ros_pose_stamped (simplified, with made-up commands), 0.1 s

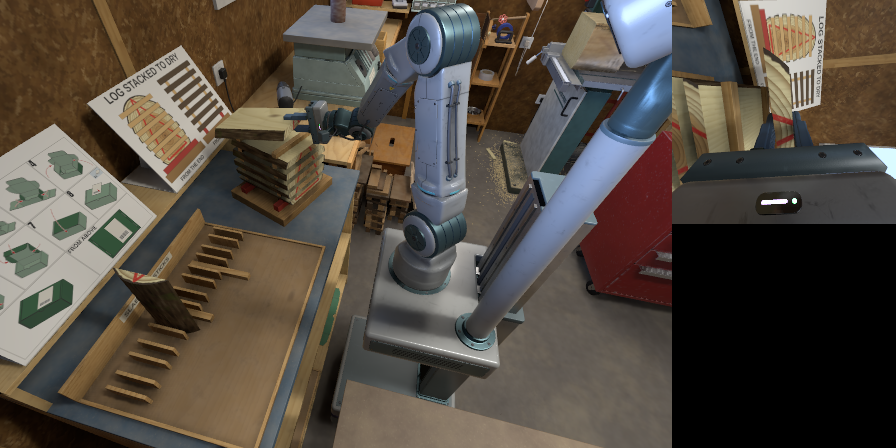R 500 -270 344, 98 -10 -18, 18 -2 98, 22. Base. Camera 173 547 844, 14 -66 -73, -97 -23 2
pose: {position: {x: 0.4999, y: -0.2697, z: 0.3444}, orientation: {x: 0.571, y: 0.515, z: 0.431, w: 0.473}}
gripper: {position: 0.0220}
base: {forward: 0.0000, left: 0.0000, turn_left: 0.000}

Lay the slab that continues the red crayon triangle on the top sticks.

pose: {position: {x: 0.4946, y: -0.2889, z: 0.3236}, orientation: {x: 0.577, y: 0.456, z: 0.424, w: 0.528}}
gripper: {position: 0.0000}
base: {forward: 0.0002, left: 0.0000, turn_left: 0.000}
